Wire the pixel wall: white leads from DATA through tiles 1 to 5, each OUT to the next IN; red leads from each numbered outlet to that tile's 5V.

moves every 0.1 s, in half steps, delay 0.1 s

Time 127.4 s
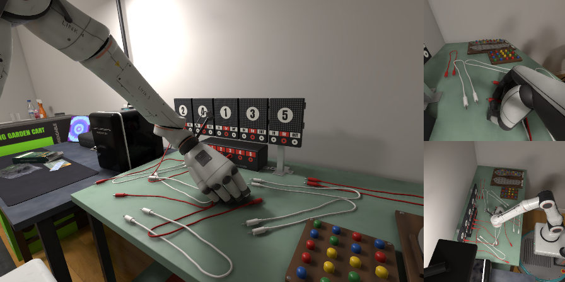C516 R513581383551583522540500408000t525552654i526579656m509562603r486557592l470556583e425466327

Rm500500496r500500496l501501496
Rm500500496r500500496
Ri501492496m500500496r500501496l500501497
Rm500500496r499501496l500501497
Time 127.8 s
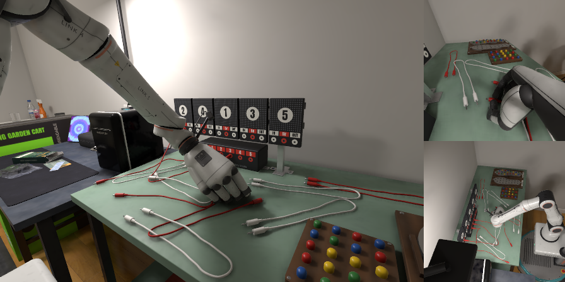C516 R513581383551583523541500409000t525552654i527578656m509562596r486557587l470557578e425466327

Rt501510495i501490495m500500496r499501496l500501497
R497500500t501515493i502486493m500500496r499501496l500501497
R497496500t502516492i503485492m500501497l500501497
R497488500m500501497r500502498l500501498
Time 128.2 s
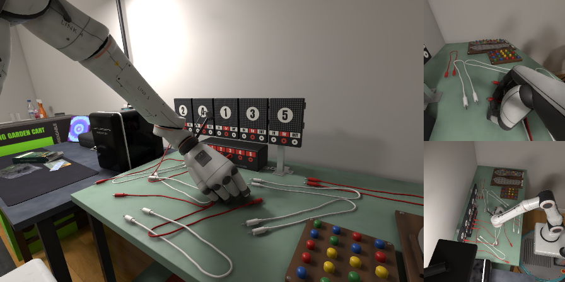C516 R513580383551583523540500409000t525552654i526578656m509562591r486558582l469558574e425465327

R499478502t501513494i502488494m500502498r500502498l500501498
R498466503500500500500t500508496i499492496m500501498
R497454505500498503500t500507497i499493496r499502498
R492446519504488508500
